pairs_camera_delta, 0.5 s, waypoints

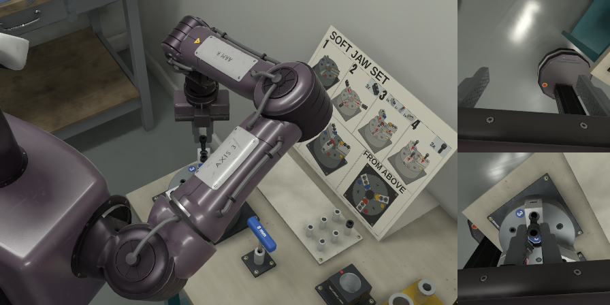R -56 -35 1227, -1 63 77, 100 -2 3, 16. L -387 -317 1230, -1 63 77, 86 40 -32, 110. Base. Camera 1973, 1 -63 -78

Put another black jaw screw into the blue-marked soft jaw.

R: position x=-1 y=+22 z=+28 grip=-15 | L: position x=+0 y=+0 z=+1 rotation rx=+0.0 ry=+0.0 rz=+0.0 | base forward=+0 left=+0 turn_left=+0.0
